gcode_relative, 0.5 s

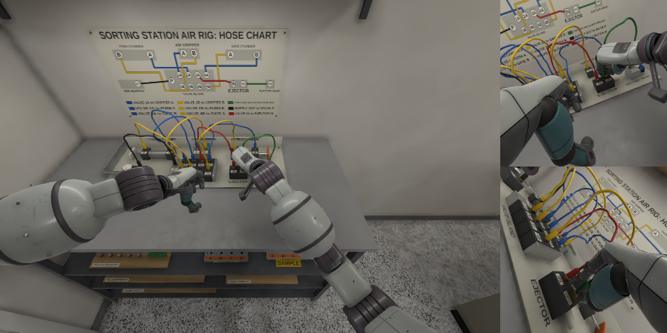R 721 25 80, 60 -4 -80, 65 60 46, 0, tips 20 51 152, 38 70 157, 8 57 151. L 523 170 113, 5 -27 -96, -100 -1 -5, 35, tips 23 -20 140, 23 -96 141, 9 -55 93. Base. Head 0 45. Camera 113 0 666, 71 0 -70, 0 -100 0

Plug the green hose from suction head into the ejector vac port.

T1 G91 G1 X-1.5 Y-0.5 Z-0.3 A2.1 B1.3 C0.3 S0.0
T1 M100 (index) -1.0 -2.3 -0.9
